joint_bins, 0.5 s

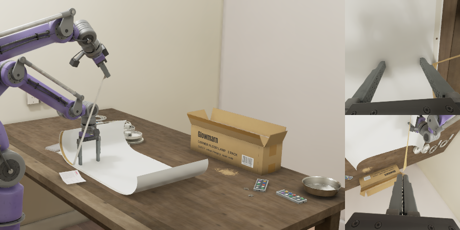R joints 7 -24 67 33 43 -2, 418 -145 460, 68 27 -68, 16 85 51, 1. L joints -4 42 116 0 82 83, 564 133 13, 0 0 -100, -98 19 0, 79. Torso joints 274. Camera -850 -1520 768, 75 62 -24, 64 -77 2

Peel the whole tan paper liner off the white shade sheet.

194 136 128 186 186 66 0 128 128 128 128 128 128 253 128
